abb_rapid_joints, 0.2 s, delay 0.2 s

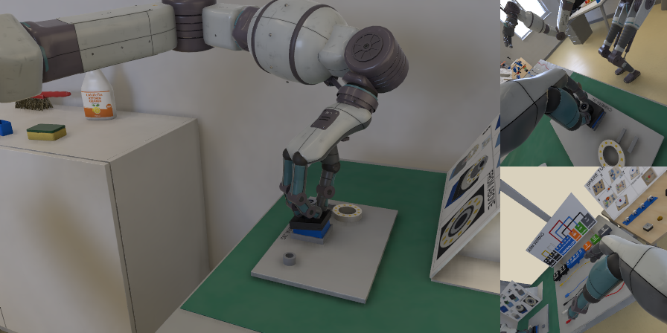R joints 82 29 -16 121 70 -86 94, 701 -41 281, -9 93 -36, 93 -5 -36, 119, tips 21 -14 152, 30 130 154, 6 130 155. L joints 89 100 -60 95 132 -88 -101, 481 633 66, 3 0 -100, 8 100 0, 10, tips 22 -42 153, 35 -79 155, 8 -66 151. Torso joints 291. Camera 942 124 406, -72 59 -37, 64 77 -4
T_ROB_R: MoveAbsJ [81.6,29.3,-15.6,120.8,69.6,-86.2,93.8], vmax, fine, tool0;
T_ROB_R: g_MoveTo 119.0;
T_ROB_R: Set_thumb [21.3,-13.6,151.9];
T_ROB_R: Set_index [30.0,129.6,153.6];
T_ROB_R: Set_middle [5.7,130.2,154.5];
T_ROB_L: MoveAbsJ [89.0,99.5,-60.2,95.5,131.7,-87.6,-100.8], vmax, fine, tool0;
T_ROB_L: g_MoveTo 10.2;
T_ROB_L: Set_thumb [22.3,-41.8,152.5];
T_ROB_L: Set_index [34.6,-78.7,155.2];
T_ROB_L: Set_middle [7.8,-66.1,151.0];
Set_torso [291.4];

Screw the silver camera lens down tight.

T_ROB_R: MoveAbsJ [81.6,29.3,-15.6,120.9,69.7,-86.2,93.9], vmax, fine, tool0;
T_ROB_L: MoveAbsJ [88.7,92.6,-56.1,93.4,123.7,-105.5,-117.2], vmax, fine, tool0;
T_ROB_L: g_MoveTo 0.5;
T_ROB_L: Set_thumb [20.1,-49.3,150.5];
T_ROB_L: Set_index [32.5,-67.1,152.1];
T_ROB_L: Set_middle [8.8,-72.8,154.6];
